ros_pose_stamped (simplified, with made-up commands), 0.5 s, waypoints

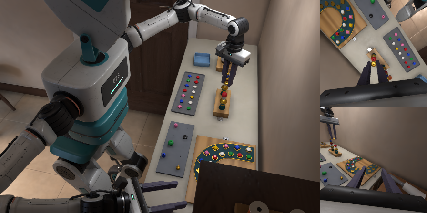R 483 -289 180, 73 61 -31, 64 -76 0, 60. L 520 287 191, 0 0 -100, -92 39 0, 20. Base. Camera 590 -728 990, -25 67 -70, 94 35 0
right_pose: {position: {x: 0.4834, y: -0.2893, z: 0.1800}, orientation: {x: -0.760, y: -0.277, z: -0.552, w: 0.203}}
right_gripper: {position: 0.0601}
left_pose: {position: {x: 0.5200, y: 0.2871, z: 0.1907}, orientation: {x: 0.552, y: -0.834, z: 0.002, w: 0.000}}
left_gripper: {position: 0.0201}
base: {forward: 0.0000, left: 0.0000, turn_left: 0.000}

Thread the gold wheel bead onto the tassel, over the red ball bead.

right_pose: {position: {x: 0.4834, y: -0.2893, z: 0.1801}, orientation: {x: -0.760, y: -0.277, z: -0.552, w: 0.203}}
left_pose: {position: {x: 0.5205, y: 0.2885, z: 0.1575}, orientation: {x: 0.552, y: -0.834, z: 0.002, w: 0.000}}
left_gripper: {position: 0.0167}
base: {forward: -0.0002, left: 0.0000, turn_left: 0.000}
